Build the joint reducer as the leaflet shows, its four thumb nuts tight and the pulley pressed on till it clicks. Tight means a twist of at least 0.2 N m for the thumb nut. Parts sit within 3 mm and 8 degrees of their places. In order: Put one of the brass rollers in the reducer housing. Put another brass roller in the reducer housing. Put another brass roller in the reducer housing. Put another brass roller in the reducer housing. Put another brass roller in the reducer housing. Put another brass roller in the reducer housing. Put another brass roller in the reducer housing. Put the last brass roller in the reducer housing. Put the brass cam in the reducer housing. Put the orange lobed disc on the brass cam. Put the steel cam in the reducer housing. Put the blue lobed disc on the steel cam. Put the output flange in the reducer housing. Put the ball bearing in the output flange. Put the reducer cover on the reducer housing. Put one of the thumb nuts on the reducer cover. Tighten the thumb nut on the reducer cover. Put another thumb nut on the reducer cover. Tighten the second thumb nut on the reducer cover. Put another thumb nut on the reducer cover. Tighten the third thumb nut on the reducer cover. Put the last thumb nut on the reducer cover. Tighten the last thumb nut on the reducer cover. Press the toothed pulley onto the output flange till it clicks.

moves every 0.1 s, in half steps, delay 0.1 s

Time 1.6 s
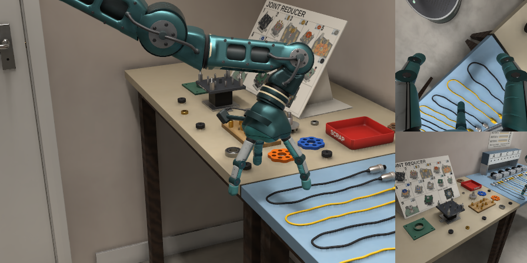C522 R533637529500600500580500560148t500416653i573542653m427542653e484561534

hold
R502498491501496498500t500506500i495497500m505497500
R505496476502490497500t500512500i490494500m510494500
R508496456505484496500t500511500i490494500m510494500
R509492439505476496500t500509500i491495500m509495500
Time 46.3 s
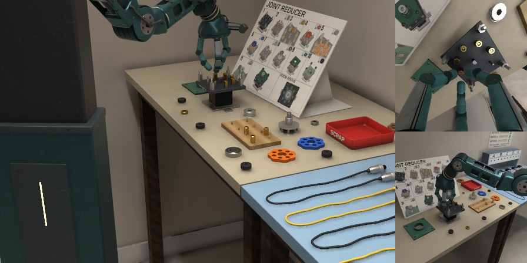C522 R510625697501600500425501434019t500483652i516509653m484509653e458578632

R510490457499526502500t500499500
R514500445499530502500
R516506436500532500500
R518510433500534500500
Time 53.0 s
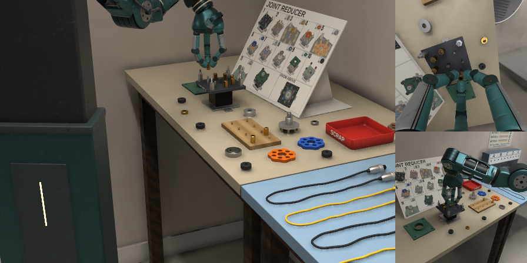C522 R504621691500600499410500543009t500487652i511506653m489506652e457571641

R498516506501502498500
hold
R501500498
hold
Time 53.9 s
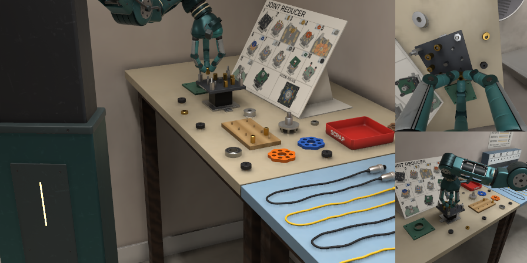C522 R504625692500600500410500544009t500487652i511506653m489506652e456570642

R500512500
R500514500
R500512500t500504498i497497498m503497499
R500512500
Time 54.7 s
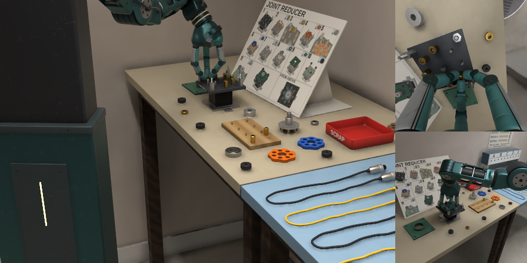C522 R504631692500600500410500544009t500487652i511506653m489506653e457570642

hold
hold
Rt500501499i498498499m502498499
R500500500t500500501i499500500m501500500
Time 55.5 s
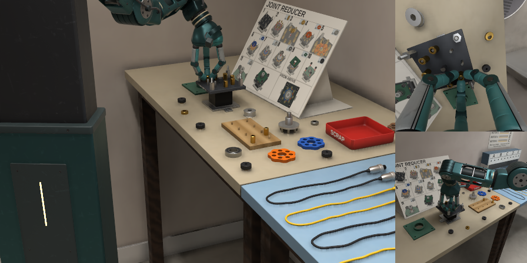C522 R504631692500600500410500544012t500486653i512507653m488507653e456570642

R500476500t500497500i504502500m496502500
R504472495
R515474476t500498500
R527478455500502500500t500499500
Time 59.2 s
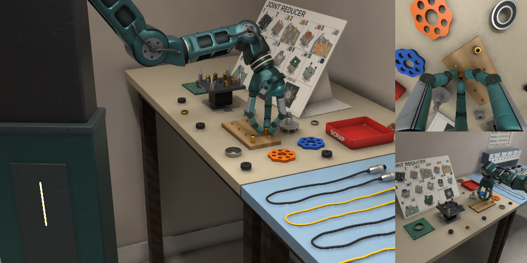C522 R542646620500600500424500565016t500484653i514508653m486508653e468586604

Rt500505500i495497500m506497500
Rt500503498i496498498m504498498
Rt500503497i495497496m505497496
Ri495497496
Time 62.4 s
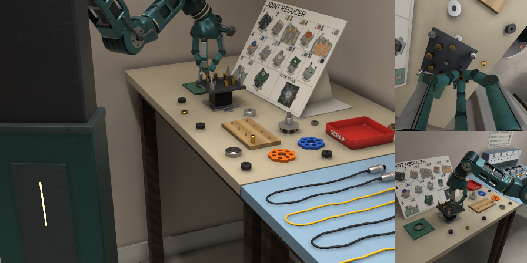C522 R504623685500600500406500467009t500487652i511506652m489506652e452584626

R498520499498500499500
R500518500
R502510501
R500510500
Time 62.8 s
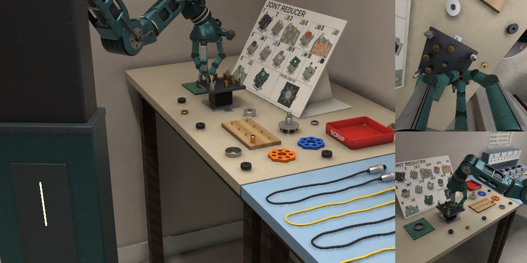C522 R504626684500600500406500467009t500487652i511506652m489506652e452585625

R500514500
R500514500
R500514500
R498514499
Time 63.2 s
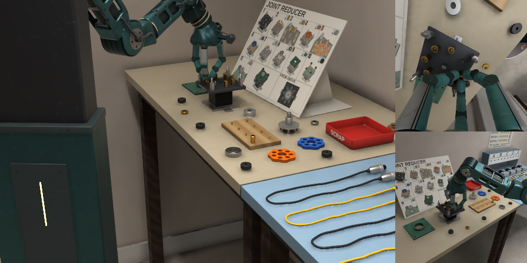C522 R504629685500600500406500467009t500487652i511506652m489506652e452585625

R498512499
R500508500t500504498i497497498m503497499
hold
hold
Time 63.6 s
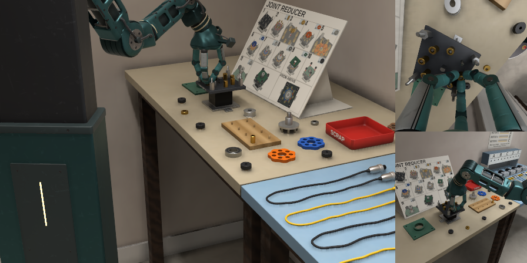C522 R504632685500600500406500467009t500487652i511506652m489506652e451585625

R500500500t500503499i498498499m503498499
Rt500501500i499499500m501499500
R500498500t500499500i501500500m499500500
R498496499t500499500i501501500m499501500
R500490500t500498499i502501499m498501499
R500480500t500498500i502501500m498501500
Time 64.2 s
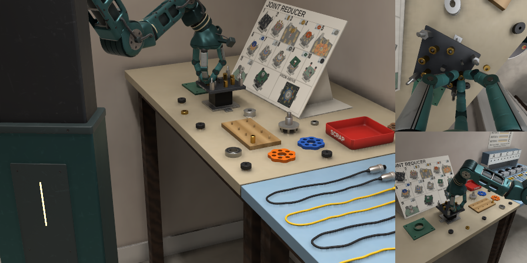C522 R504631684500600500406500467012t500485653i512507652m488507653e451585625

R500472500t500497500i503502500m497502500
R500468497500498500500m497502500
R505462486t500498500i502501500
R513460467
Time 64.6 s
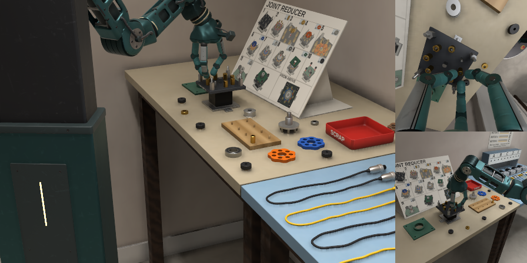C522 R504626684500600500406500466018t500482652i515509652m485508653e452585625

R523478437500504500500
R531500413500510500500
R534514403500514500500
R535518401500514500500
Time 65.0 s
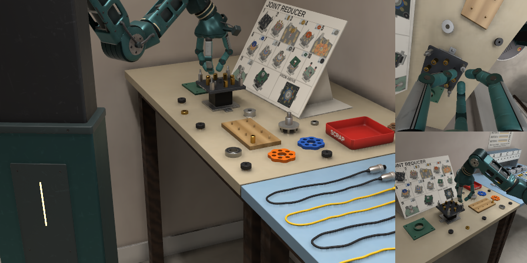C522 R509621672501600500405501469020t500482652i516509652m484509653e453588619

R534520403499514502500
R534520403499514502500
R535520401498514499500
R534518403498514499500
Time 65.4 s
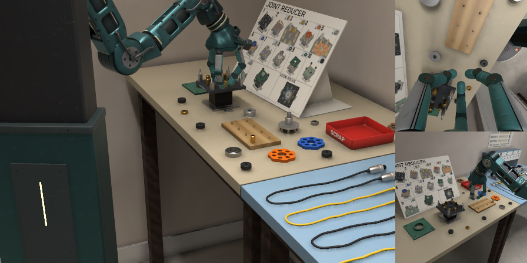C522 R516625650500600500402500480020t500482652i516509652m484509653e452592607

R535518404498514499500
R534518403500514500500
R535518401500514500500
R535520404498512499500
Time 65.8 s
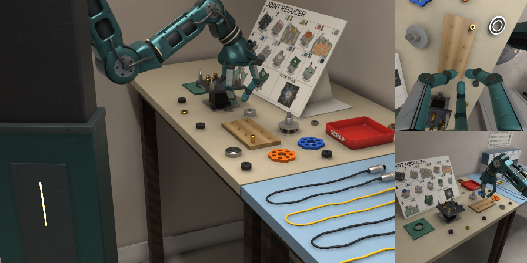C522 R524629628500600500400500491020t500482652i516509652m484509653e451594598

R531522413498510499500
R524524428498510499500
R515530456498504499500
R506532482
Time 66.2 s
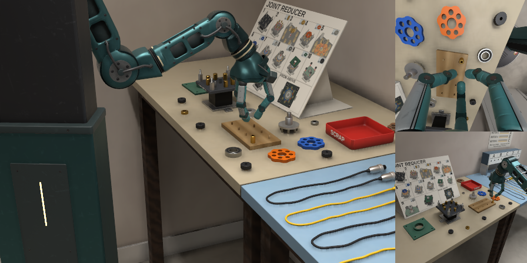C522 R531634609500600500400500499020t500482652i516509652m484509653e452595593

R501522496500498500500
hold
hold
hold
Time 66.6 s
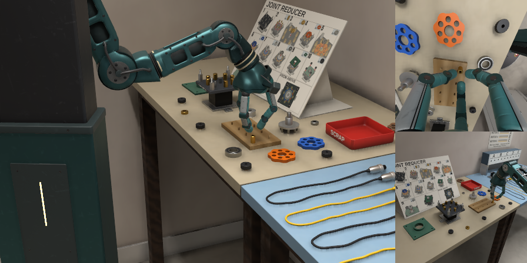C522 R532639607500600500400500499020t500481652i516509652m484509653e451595591

R500512503
R502522504
R502524501
R502520501
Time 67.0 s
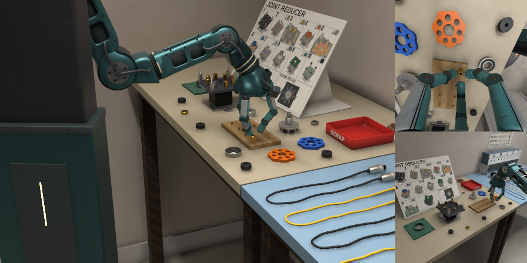C522 R532642607500600500400500499020t500481652i516509652m484509653e451595592

R500518500
R500516500
hold
R500502500
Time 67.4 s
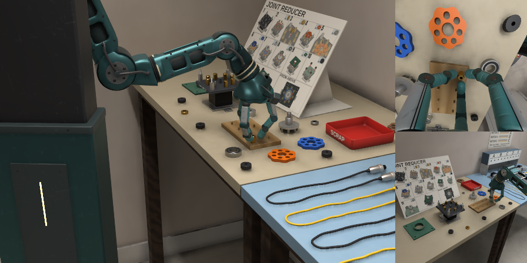C522 R532646607500600500400500499020t500482652i516509652m484509653e451595591

R500500500
hold
Rt500502500i498499500m503499500
Rt500505500i496498500m504497500
hold
Rt500505500i496498500m505497500
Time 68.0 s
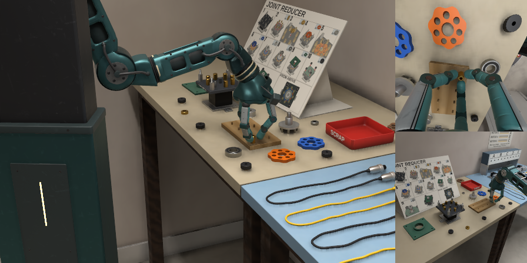C522 R532646607500600500400500499014t500485652i514508652m487508653e451596591

Rt500505500i496498500m505497500
Rt500499500i498499500m501500500
Rt500503498i496498498m505497497
Ri496498497
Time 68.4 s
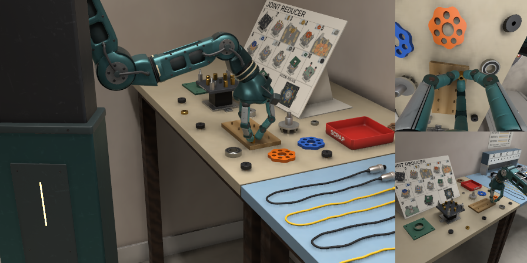C522 R532645607500600500400500499011t500486653i512507653m488507654e451596591

hold
hold
R500488500
R499474502m504498498
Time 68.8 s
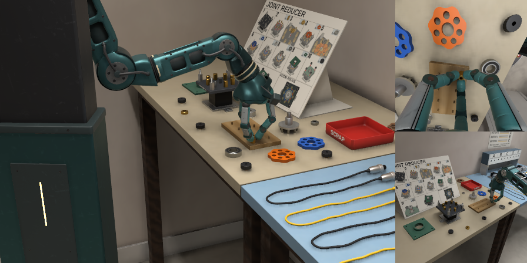C522 R532646607500600500400500499009t500487652i512507652m489506653e451596591

R496462512500504500500
R491456528500510500500
R484460554500518500500
R476468577499526502500
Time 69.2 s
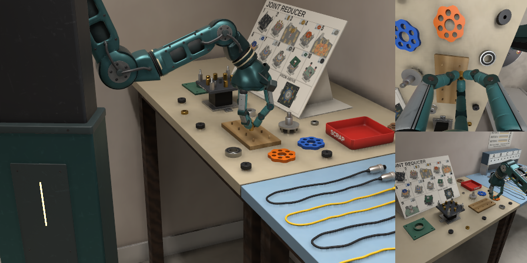C522 R531637611501600500400501504009t500487652i512507652m489506653e451595593

R472472589499532502500
R471474594500534500500
R470476593500532500500
R471476591500532500500
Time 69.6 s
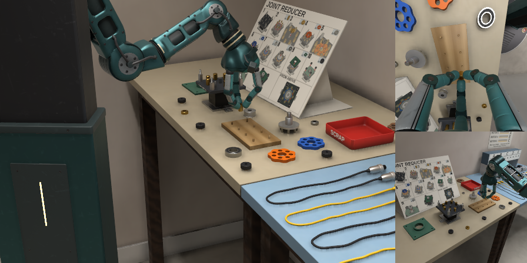C522 R525631631501600500404501528009t500487652i512507652m489506653e453593601

R473476592500532500500
R471478594502532501500
R471476594502534501500
R473476592499534502500
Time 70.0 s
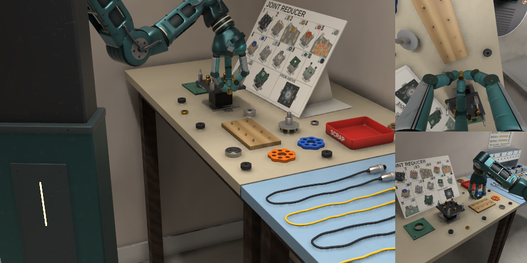C522 R518626651501600500414501550009t500487652i512507652m489506653e457588614

R471476594500532500500
R471478591502532501500
R474484581502528501500
R478492569500524500500
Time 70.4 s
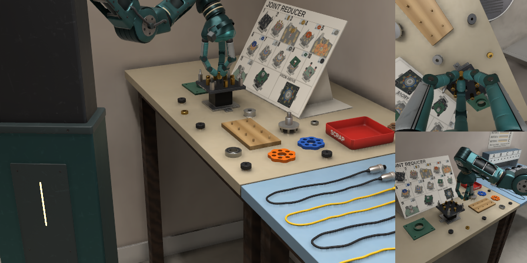C522 R513622669501600499427501568009t500487652i512507652m489506653e460578630

R487510543500516500500
R494522518
R499518504i497497499
R500506500502500501500i497497499
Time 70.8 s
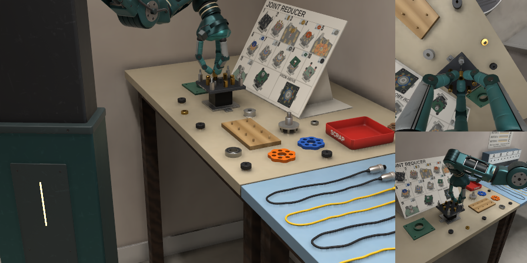C522 R509624679501600499436501577009t500487652i512507652m489506653e461571639

Ri497497499
Ri497497498
R500502500i497497498
R501508498i497497498
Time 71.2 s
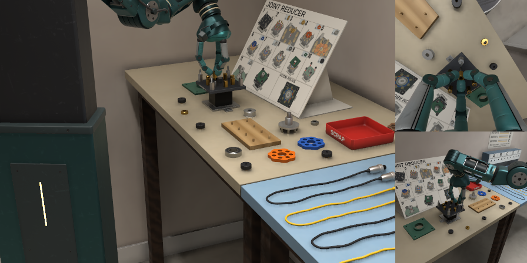C522 R509624679500600500436501577009t500487652i512507652m489506653e461571638

R501514498i497497498
R501514498i497497498
R502510501i497497498
R502510501i497497498
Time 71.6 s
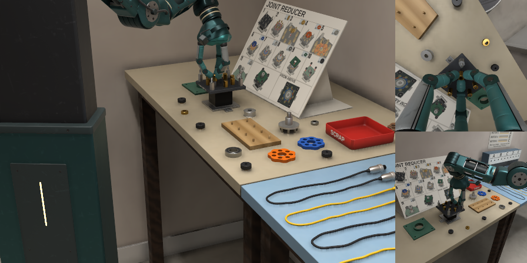C522 R510627679500600500436501577009t500487652i512507652m489506653e461571638

R500512500i497497498
R500514500i497497498
R500514500i497497499
R500514500i497497499
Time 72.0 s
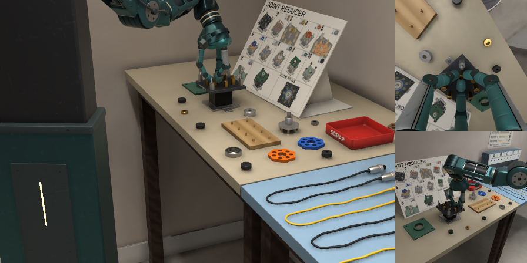C522 R510630679500600499436501577009t500487652i512507652m489506653e461571638

R500512500i497497498
R500508500i497496498
Ri497497498m503498498
Ri497497498m503498498
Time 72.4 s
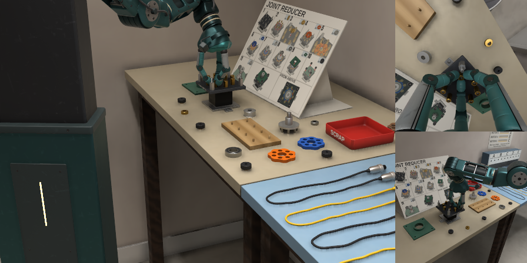C522 R510631679500600500436501577009t500487652i512507652m489506653e461571638

Ri497496498
Rt500502499i498497499m502498499
Rt500501500i499499500m501499500
R500500500t500499500i501500500m499500500
R500498500t500498500i501501500m499501500
R500496500t500498500i502501500m498501500
R500490500t500497500i502501500m498501500
R500482500t500495500i505503500m494503500
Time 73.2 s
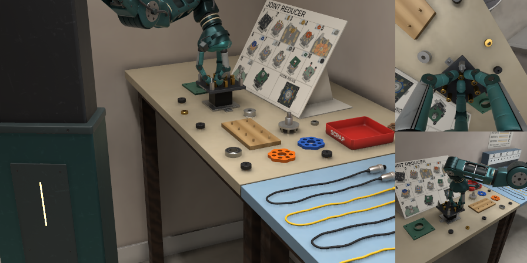C522 R510631679500600500436501577013t500485652i513508652m488507653e461571638

R500474500502498501500t500493500i506504500m493504500
R497468500500496500500t500494500
R485464496500492500500
R470464490500486500500
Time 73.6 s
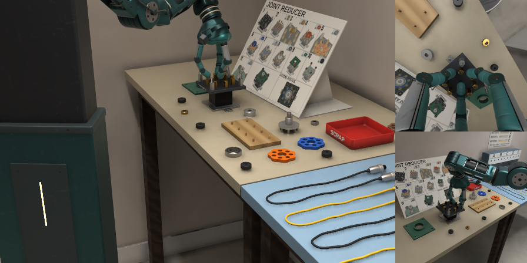C522 R509625679500600500434500575028t500478652i519511652m481511653e461571638

R441486478500480500500
R416514471500476500500
R410542469500474500500
R422560473500474500500
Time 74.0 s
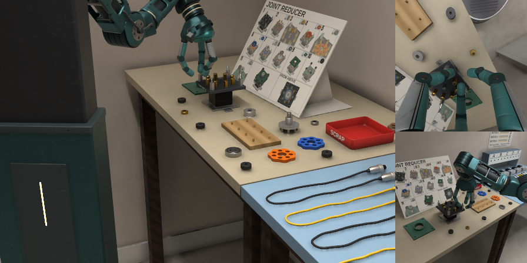C522 R498623675501600500425500566029t500477652i520511652m480511653e452581631

R452572484499480502500
R482576494499486502500
R498566499499490502500
R500546500500494500500
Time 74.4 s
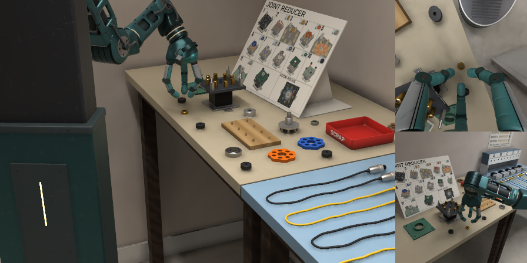C522 R486639671500600500415500552029t500477652i520511653m480511653e443589622

R500522500
hold
hold
R500500500
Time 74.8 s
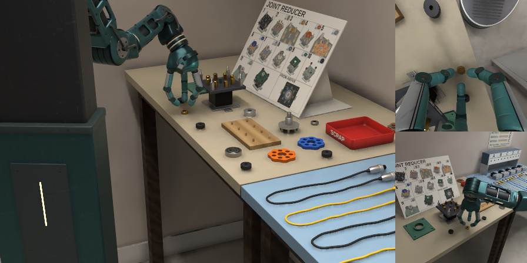C522 R486644671500600500414500551029t500477652i520511653m480511653e443590621

hold
R500510500500502500500
R500524500500506500500
R502528501500506500500
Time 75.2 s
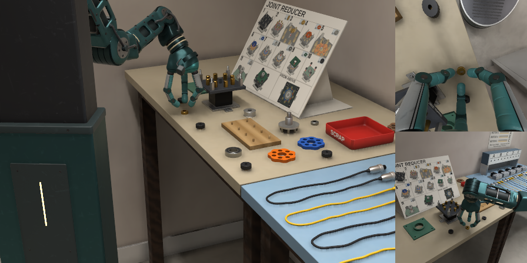C522 R487645671500600500415500552029t500477652i520511653m480511653e442590621

R502522501
R500516500
R500514500
R500510500
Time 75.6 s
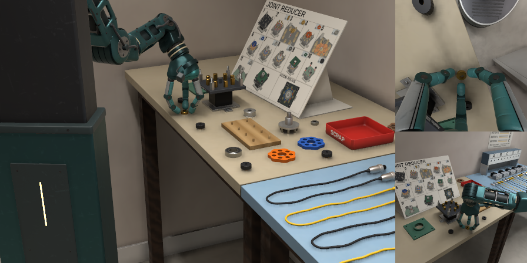C522 R487650671500600500416500554029t500477652i520511653m480511653e443590622

R500504500
hold
Rm499501500
hold
Rt500505500i496498500m504498500
hold
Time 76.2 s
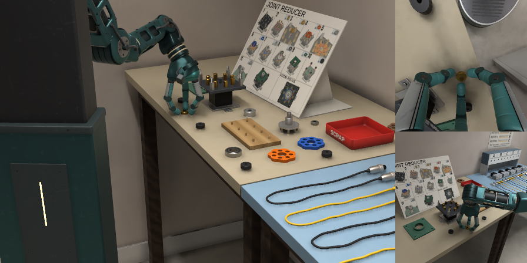C522 R487651671500600500416500554029t500477652i520511652m480511652e443589622

Rt500505500i496498500
Rt500505500i496498500m504498500
Rt500505500i496498500m504498500
Rt500501500i499500500m504497500
Rt500505497i493496496m507496496
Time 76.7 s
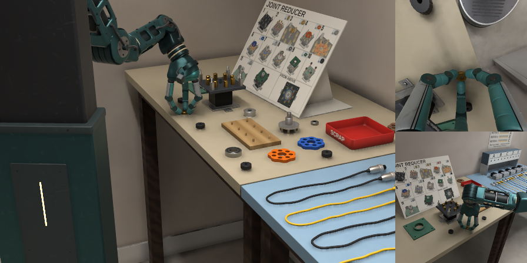C522 R487651671500600500416500554018t500483653i516509653m485509653e443589622

Rt500511493i485491491m514492491
Rt500517491i479488487m520489487
Rt500514493i482490490m517490490
Rt500506498i489494494m510494495
Rt500507497i488493493m511494494
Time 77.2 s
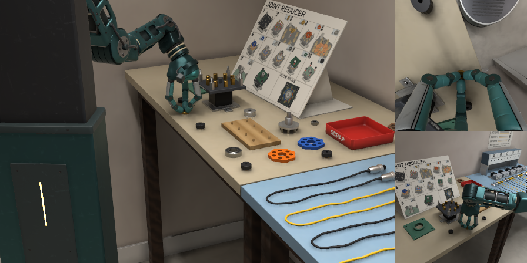C522 R487650672501600500416500554008t500489650i512507650m490506650e443589622

Rm512493493
Rt500508496i486492492m513493492
Rt500509495i485491491m514492491
R498502499
R498490499t500510494i484491490m515491490
R500470500
R500448500
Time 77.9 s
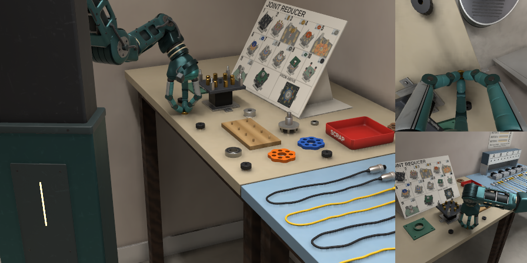C522 R486649671500600500416500554008t500489650i512507651m490506650e443590621

R503432500500498500500
R508418503
R524418515
R550432530499502502500
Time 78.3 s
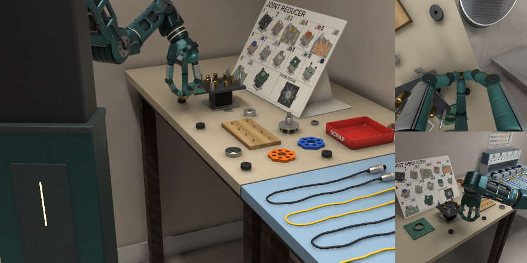C522 R487638671501600500415500553008t500489650i512507651m490506650e444589623

R569452542499504502500
R581472549500504500500
R579486548500504500500
R571492542500504500500
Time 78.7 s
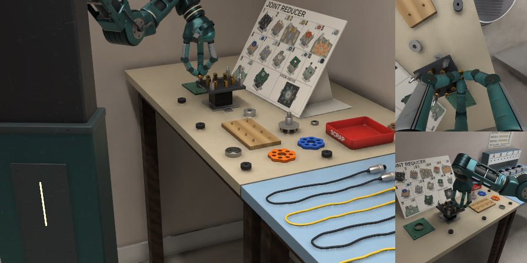C522 R499624679500600500416500555008t500489650i512507651m490506650e454579634

R555500534501504498500
R531512521
R514516511
hold
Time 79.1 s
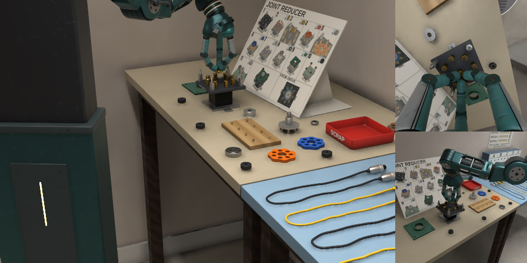C522 R513624687499600499418500557008t500489650i512507651m490506650e463566643

hold
hold
R500508500
R500516503501502498500
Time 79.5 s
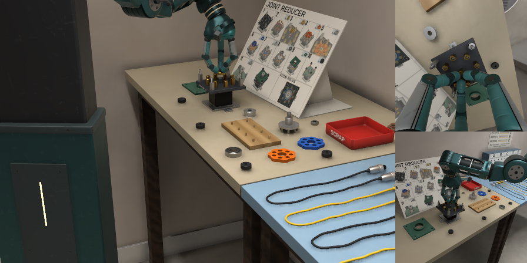C522 R514625688500600500418500557008t500489650i512507651m490506650e463565643

R500516503
R500512500
R500510500
R498508499
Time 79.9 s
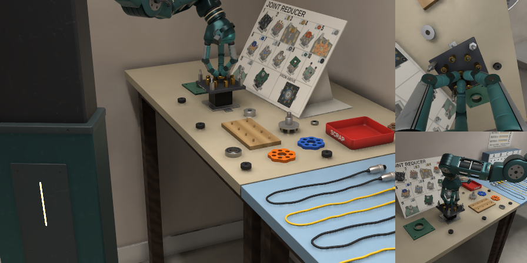C522 R514628688501600500418500558008t500489650i512507651m490506650e463565643

R500504500
hold
hold
hold
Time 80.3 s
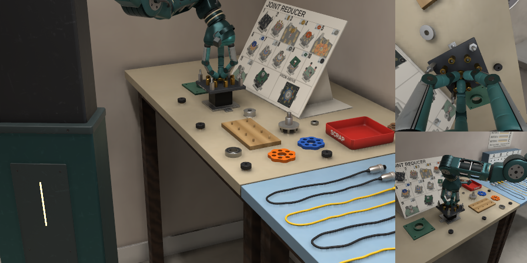C522 R514630688501600500418500558008t500489650i512507651m490506650e463565643

R500504500
R500508500
R500508500
R500508500
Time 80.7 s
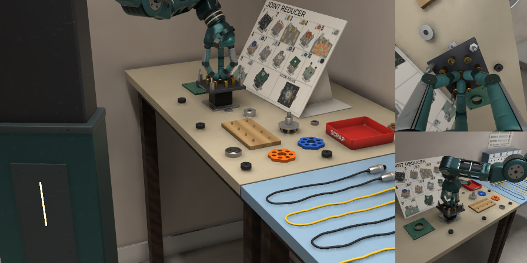C522 R514631688501600500418500558008t500489650i512507651m490506650e463565643

R500510500
R500510500
hold
hold
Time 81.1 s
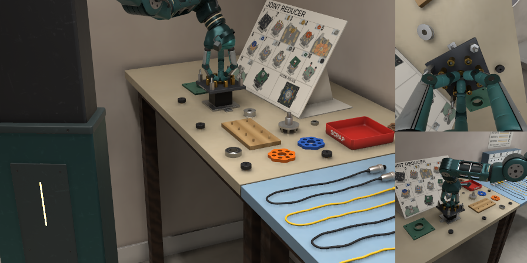C522 R514632688501600500418500558008t500489650i512507651m490506650e463564644

hold
R500500500t500505497i490494494m509495494
R500498500t500496500i500500499m499501499
Rt500489502i508504502m491505502
R500496500t500488503i509505502m490506503
R500496500i508505502m491505503
